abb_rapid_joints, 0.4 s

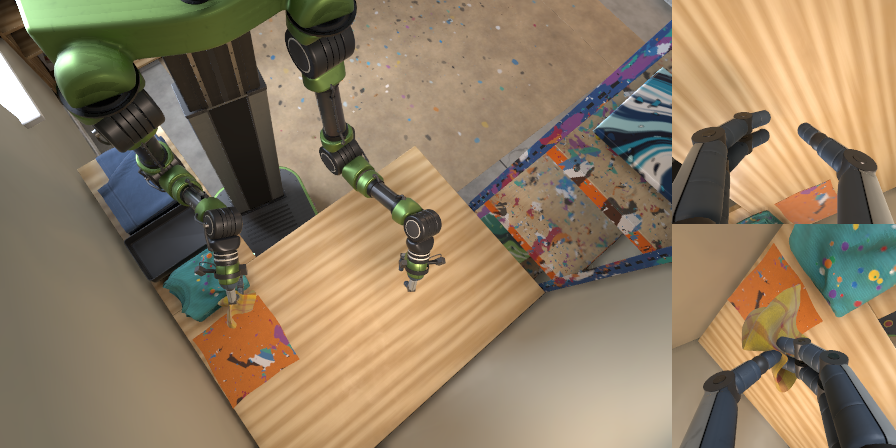R joints -20 -17 140 -38 -73 -144, 439 -205 247, 34 -12 -93, -86 35 -36, 0, tips 0 -11 144, 12 1 145, -12 1 146. L joints 13 12 103 27 -77 146, 598 268 187, 9 -4 -99, 91 -40 10, 30, tips 0 24 146, 12 -23 147, -12 -23 146. Torso joints 705. Base. Camera 661 -98 1399, -24 19 -95, 44 90 7
T_ROB_R: MoveAbsJ [-20.1,-17.2,139.9,-37.8,-72.9,-143.6], vmax, fine, tool0;
T_ROB_R: g_MoveTo 0.0;
T_ROB_R: Set_thumb [0.0,-10.9,143.6];
T_ROB_R: Set_index [11.5,0.7,145.0];
T_ROB_R: Set_middle [-11.5,1.0,146.1];
T_ROB_L: MoveAbsJ [12.7,12.0,103.0,26.5,-76.8,146.4], vmax, fine, tool0;
T_ROB_L: g_MoveTo 29.9;
T_ROB_L: Set_thumb [0.0,23.9,145.5];
T_ROB_L: Set_index [11.5,-23.0,146.5];
T_ROB_L: Set_middle [-11.5,-23.1,146.5];
Set_torso [704.5];
Set_base [0.0,0.0,0.0];

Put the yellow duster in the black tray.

T_ROB_R: MoveAbsJ [-18.4,-18.2,140.3,-36.8,-70.5,-145.6], vmax, fine, tool0;
T_ROB_R: g_MoveTo 0.1;
T_ROB_R: Set_thumb [0.0,12.0,131.0];
T_ROB_R: Set_index [11.5,-15.3,135.1];
T_ROB_R: Set_middle [-11.5,-19.2,134.6];
T_ROB_L: MoveAbsJ [12.7,12.1,102.9,26.5,-76.8,146.4], vmax, fine, tool0;
T_ROB_L: g_MoveTo 29.6;
T_ROB_L: Set_thumb [0.0,24.1,145.5];
T_ROB_L: Set_index [11.5,-23.1,146.5];
T_ROB_L: Set_middle [-11.5,-23.2,146.4];
Set_base [0.1,0.0,0.0];
